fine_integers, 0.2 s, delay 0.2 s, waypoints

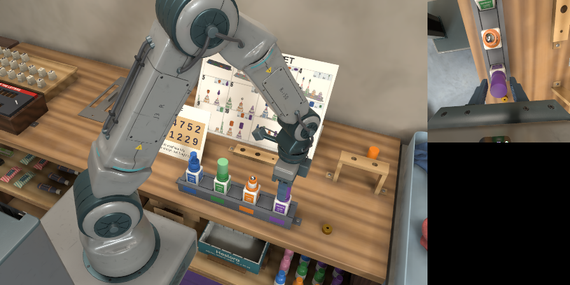R 370 -275 114, 1 0 -100, 100 -6 1, 45. Base. Camera -251 -364 832, 66 31 -68, 42 -91 0
37040,-27468,11414,22764,21522,49,4512,0,0,0

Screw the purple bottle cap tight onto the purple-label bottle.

37007,-27430,11375,13371,28369,-30,4577,-1,0,-3
